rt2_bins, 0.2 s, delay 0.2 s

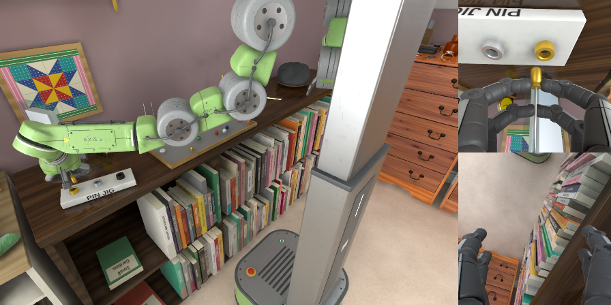R 252 -524 86, 0 -1 -100, 91 41 0, 126, tips 18 -74 147, 18 74 147, -18 74 147, -18 -74 147. L 495 599 80, 60 -17 -78, 26 96 -1, 8, tips 18 13 131, 18 -11 131, -18 -6 129, -18 6 129. Base. Camera -303 665 549, 61 -57 -55, -69 -72 -3

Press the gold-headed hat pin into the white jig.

0 128 128 128 128 128 128 0 128 128 128 128 128 128 128 128 128 128 128 128 128 129 128 128 128 128 255 128 128 128 128 128 128 128 128 128 128 128 128 128 128 128
